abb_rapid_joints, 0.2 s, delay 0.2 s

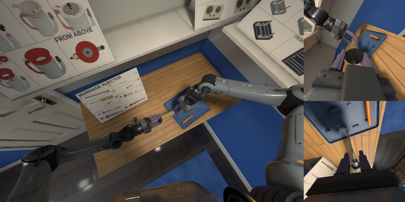R joints 79 53 -109 104 -55 6 31, 394 -218 159, -15 33 -93, -95 -31 4, 30. L joints 39 39 -101 105 17 5 -27, 348 -73 185, 30 -94 -18, -43 4 -90, 52. Torso joints 787. Base. Head -9 69. Camera 215 -8 874, 36 -5 -93, -15 -99 0
T_ROB_R: MoveAbsJ [78.7,53.1,-108.8,104.1,-55.3,6.3,30.9], vmax, fine, tool0;
T_ROB_R: g_MoveTo 29.8;
T_ROB_L: MoveAbsJ [38.6,38.8,-100.8,105.1,17.3,4.9,-27.4], vmax, fine, tool0;
T_ROB_L: g_MoveTo 52.0;
Set_torso [786.5];
Set_base [0.0,0.0,0.0];
Set_head [-8.6,68.9];

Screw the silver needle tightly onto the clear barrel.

T_ROB_R: MoveAbsJ [76.8,57.9,-108.3,109.7,-48.6,-0.5,29.3], vmax, fine, tool0;
T_ROB_L: MoveAbsJ [31.4,39.4,-91.1,105.1,10.8,6.2,19.7], vmax, fine, tool0;
T_ROB_L: g_MoveTo 42.5;
Set_base [0.0,0.1,0.0];
Set_head [-8.5,68.8];
